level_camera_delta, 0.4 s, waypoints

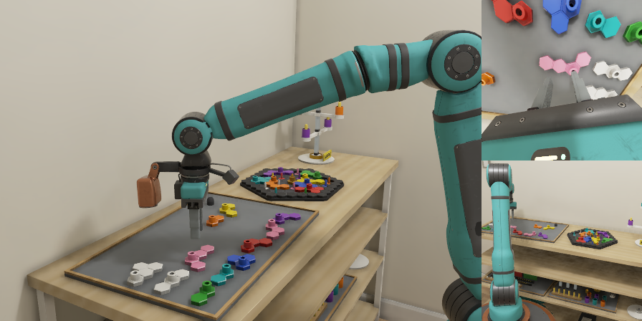R -100 432 990, 0 100 0, -4 0 -100, 36. Camera 511, 0 26 97, 100 0 0

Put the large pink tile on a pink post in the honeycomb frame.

R490509473499500500500
